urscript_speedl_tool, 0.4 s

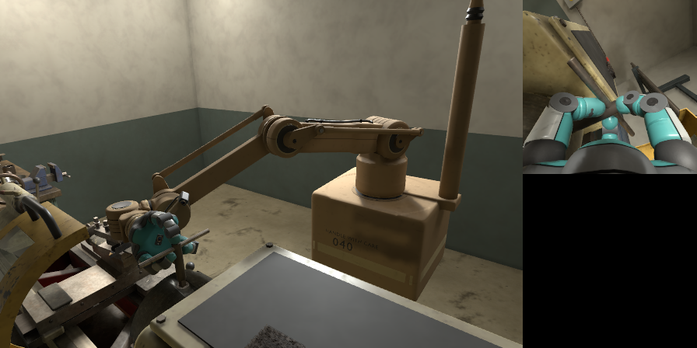R -170 323 527, 71 -7 -70, -63 -50 -60, 17, tips 0 -18 109, 17 10 111, -16 9 111. Camera 1623, -2 34 94, 100 5 0

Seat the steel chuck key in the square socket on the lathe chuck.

speedl(in_tool([-0.019, -0.011, -0.003, 0.00, 0.00, 0.00]), a=5)
rq_move(251)
set_thumb([0.000, 0.000, 0.000])
set_index([0.000, 0.000, 0.000])
set_middle([0.000, 0.000, 0.000])
